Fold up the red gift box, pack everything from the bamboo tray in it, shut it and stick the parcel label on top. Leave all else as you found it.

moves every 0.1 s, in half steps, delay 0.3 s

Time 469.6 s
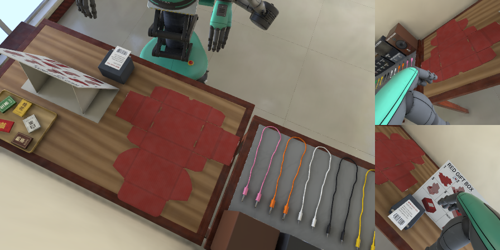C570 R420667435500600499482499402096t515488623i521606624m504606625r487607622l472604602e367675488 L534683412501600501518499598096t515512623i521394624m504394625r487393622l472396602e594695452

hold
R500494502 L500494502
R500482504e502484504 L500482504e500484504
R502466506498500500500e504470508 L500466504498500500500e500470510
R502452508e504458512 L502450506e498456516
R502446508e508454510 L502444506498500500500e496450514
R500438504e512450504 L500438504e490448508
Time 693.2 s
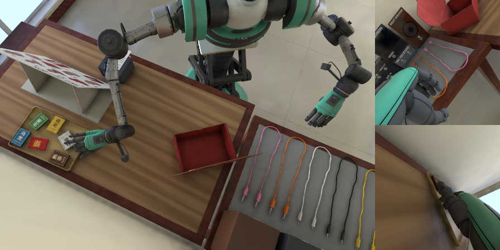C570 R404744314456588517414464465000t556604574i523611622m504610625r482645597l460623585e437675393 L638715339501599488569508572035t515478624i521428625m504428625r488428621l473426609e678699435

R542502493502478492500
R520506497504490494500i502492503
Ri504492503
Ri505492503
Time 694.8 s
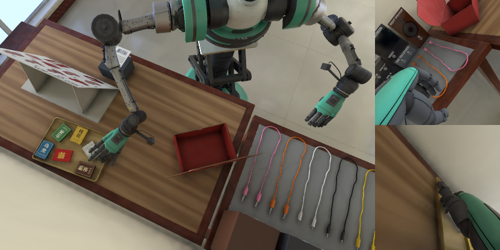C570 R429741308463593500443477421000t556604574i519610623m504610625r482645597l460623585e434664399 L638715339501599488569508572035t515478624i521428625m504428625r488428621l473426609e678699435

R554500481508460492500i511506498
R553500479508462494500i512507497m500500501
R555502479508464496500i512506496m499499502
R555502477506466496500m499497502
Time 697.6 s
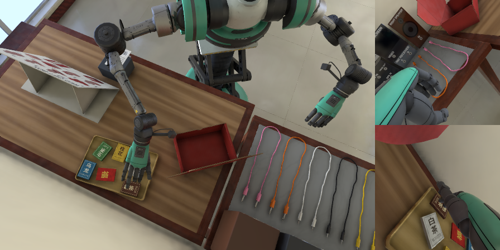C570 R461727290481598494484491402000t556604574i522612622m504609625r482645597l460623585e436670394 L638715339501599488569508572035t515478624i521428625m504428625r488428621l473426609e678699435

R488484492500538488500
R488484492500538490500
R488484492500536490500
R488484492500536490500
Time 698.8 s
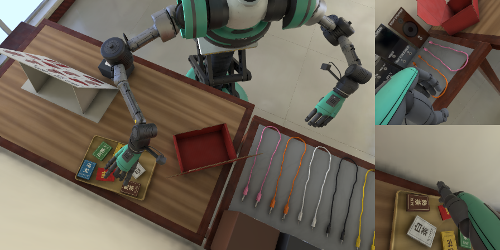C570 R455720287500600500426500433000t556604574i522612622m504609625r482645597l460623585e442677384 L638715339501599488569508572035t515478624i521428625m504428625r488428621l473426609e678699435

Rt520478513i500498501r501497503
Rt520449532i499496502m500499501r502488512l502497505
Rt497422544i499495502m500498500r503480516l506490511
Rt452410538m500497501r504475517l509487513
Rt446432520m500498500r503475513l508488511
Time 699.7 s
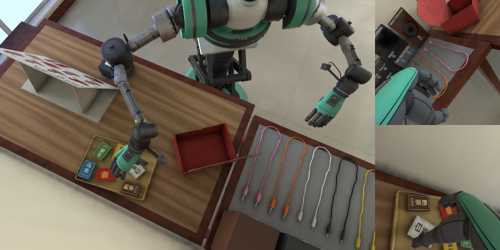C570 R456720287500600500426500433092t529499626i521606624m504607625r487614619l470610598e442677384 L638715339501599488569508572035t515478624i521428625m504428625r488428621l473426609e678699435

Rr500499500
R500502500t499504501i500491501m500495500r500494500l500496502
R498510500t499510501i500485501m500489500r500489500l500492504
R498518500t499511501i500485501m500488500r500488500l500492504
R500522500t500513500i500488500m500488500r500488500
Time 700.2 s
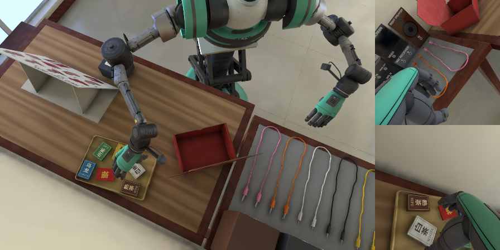C570 R456720287500600500426500433096t516488623i521606624m504606625r487607622l472605602e442677384 L638715339501599488569508572035t515478624i521428625m504428625r488428621l473426609e678699435

R500522500t500511500i500494500m500488500r500488500l501495502
R500522500t500505500i500496500m500495500r500495500l501491503
R500522498t500505500m500495500r500496500
R500522498t500507500i500495500m500499500r500498500
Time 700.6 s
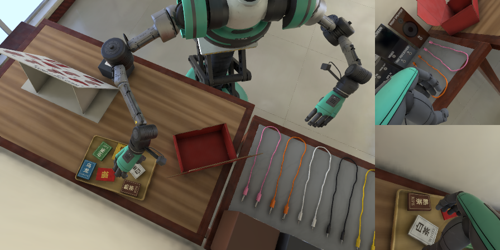C570 R455722287500600500426500433076t515500625i521589625m504594625r487594622l472596606e442678384 L638715339501599488569508572035t515478624i521428625m504428625r488428621l473426609e678699435

R498522500t500501500i500499500r500498500
R498522500t500505500i500498500m500498500
R500524500t500498500i500502500m500499500
R500526500t500499500
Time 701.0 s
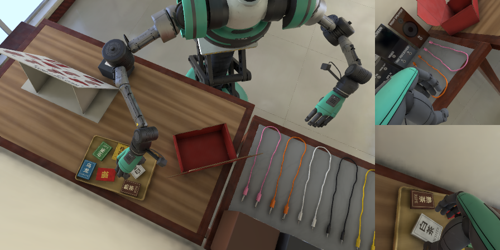C570 R455727286500600500426500433061t515509624i521584625m504586625r488586622l473588609e443679383 L638715339501599488569508572035t515478624i521428625m504428625r488428621l473426609e678699435

R500528500
R500532500
R500528500
hold
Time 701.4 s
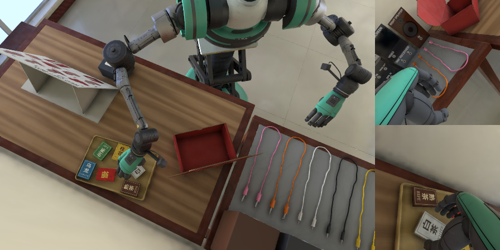C570 R455732286500600500426500433059t515510625i521584625m504585625r488586622l473587609e443680384 L638715339501599488569508572035t515478624i521428625m504428625r488428621l473426609e678699435

R500504502
hold
hold
Rt500502500i500498500m500498500r500498500l500498500
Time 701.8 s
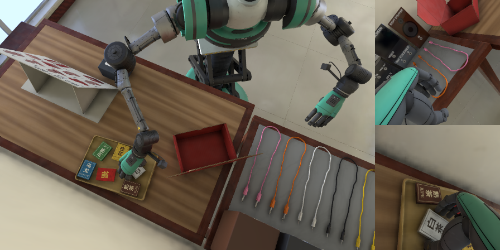C570 R455736286500600500426499433060t515509624i521584625m504584625r488586622l473587609e443682383 L638715339501599488569508572035t515478624i521428625m504428625r488428621l473426609e678699435

Rt500505500i500495500m500495500r500495500l500496500
Rl500496500
Ri500495500m500495500r500495500l500496500
R500506500t500504500i500495500m500495500r500495500l500496500
Rt500504500i500495500m500495500r500495500l500496500
Rt500505500i500495500m500495500r500495500l500496500
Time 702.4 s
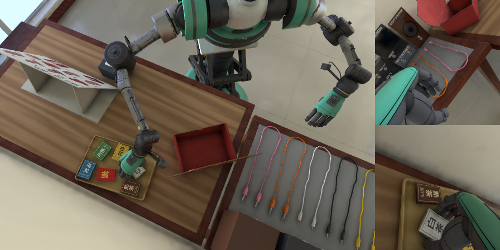C570 R455736286500600499426499433056t515510624i521582625m504582625r488583622l473584609e443682384 L638715339501599488569508572035t515478624i521428625m504428625r488428621l473426609e678699435

Rt501500500i500495500m500501500r500495500l500496500
R500506502i500495500m500501500r500498500l500496500
Ri500495500r500501500l500496500
Rt500501500i500495500r500501500l500496500
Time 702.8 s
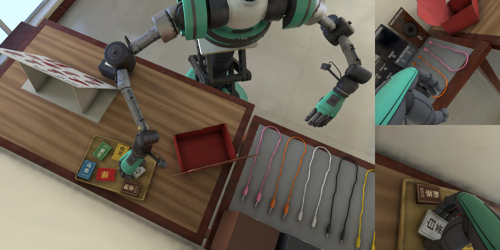C570 R455736286500600499426499433051t515512625i521579625m504577625r488577622l473579609e443682383 L638715339501599488569508572035t515478624i521428625m504428625r488428621l473426609e678699435

Ri500494500l500496500
R500496502t500502500i500498500l500499500
R500474502t500508499i500496499m500498499r500499500l500501500
R502448502502498498500t501514499i500494499m500497500r500498500
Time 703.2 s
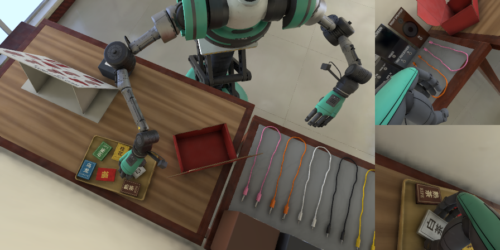C570 R455736286500600499426499433051t515511625i521577626m504578625r487576622l473573609e443682384 L638715339501599488569508572035t515478624i521428625m504428625r488428621l473426609e678699435

R506426502502494498500t501517498i500492498m500496499e492472502
R514424506500488500500t501514498i500491498r500498499
R522434511500482500500t501515498i500488498m500494499r500498499l500498500
R534450517500474500500
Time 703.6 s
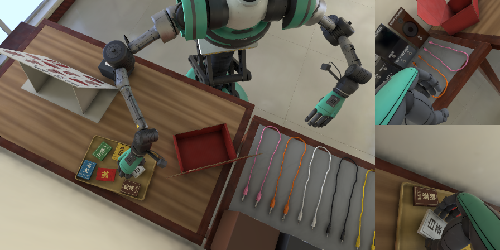C570 R455730286500600500426500432048t515514624i521576626m504577625r487575622l473573609e443680384 L638715339501599488569508572035t515478624i521428625m504428625r488428621l473426609e678699435

R540462519500466500500r500499500
R547470523500462500500m500495499
R551476525502460498500
R551478525502458498500
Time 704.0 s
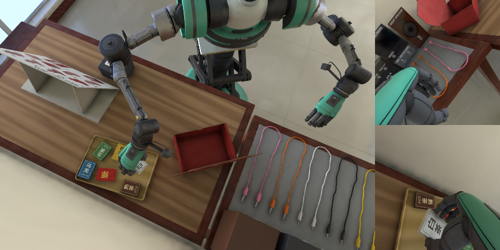C570 R461718289500600500437500422047t515514624i521576625m504576625r487573621l472571609e441675386 L638715339501599488569508572035t515478624i521428625m504428625r488428621l473426609e678699435

R551480525500458498500
R553480525500460498500
R557482525500462498500
R565484524500464500500
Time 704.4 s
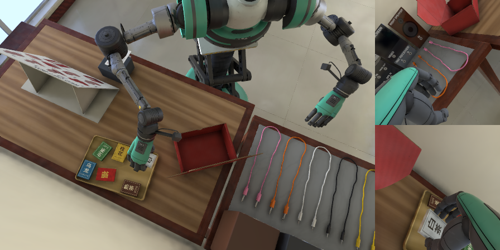C570 R470713293500600500461500408047t515514624i521576625m504576625r488572621l472571609e438670390 L638715339501599488569508572035t515478624i521428625m504428625r488428621l473426609e678699435

R579488524500466500500
R593492524502470498500
R603496523502474498500
R611500523500478500500
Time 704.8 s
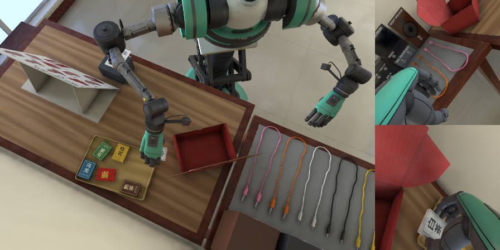C570 R482710298499600500486500401047t515514624i521576625m504576625r488572621l472571609e436668393 L638715339501599488569508572035t515478624i521428625m504428625r488428621l473426609e678699435

R615500523500478500500
R617502525500478498500e537540445
R617500525500478498500e543536443
R617502525500480500500e552538439
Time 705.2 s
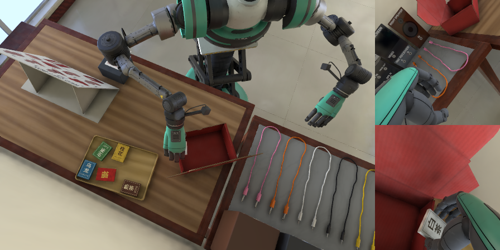C570 R500709303500600500502500400047t515514624i521576625m504576625r488572621l472571609e440673387 L638715339501599488569508572035t515478624i521428625m504428625r488428621l473426609e678699435

R617500523500480500500e560538438
R597502520500482498500
R554500513
hold
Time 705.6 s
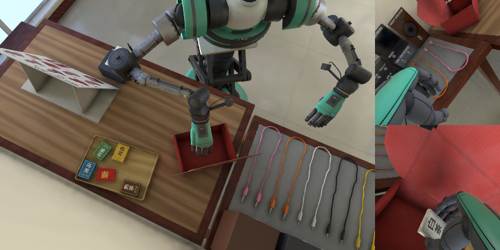C570 R526710308500600500518500402047t515514624i521576625m504576625r488572621l472571609e448681376 L638715339501599488569508572035t515478624i521428625m504428625r488428621l473426609e678699435

R498498500500500500500
hold
hold
R500536498
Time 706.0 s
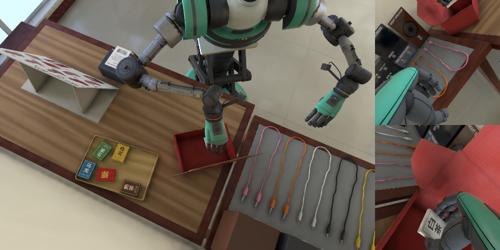C570 R536710310500600500524500403047t515514624i521576625m504576625r488572621l472571609e455685369 L638715339501599488569508572035t515478624i521428625m504428625r488428621l473426609e678699435

R500574496
R498594496
R498586496
R500572498
